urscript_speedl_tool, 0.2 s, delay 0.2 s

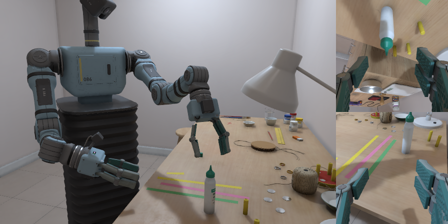R -105 330 681, 94 34 8, 8 0 -100, 70. L 120 255 670, 14 86 -49, 97 -3 24, 70. Camera 1183, 0 21 98, 100 0 0

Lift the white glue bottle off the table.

speedl(in_tool([0.000, 0.000, 0.000, 0.00, 0.00, 0.00]), a=5) # right
rq_move(107) # right
speedl(in_tool([-0.001, -0.003, 0.003, 0.00, 0.00, 0.00]), a=5) # left
rq_move(105) # left
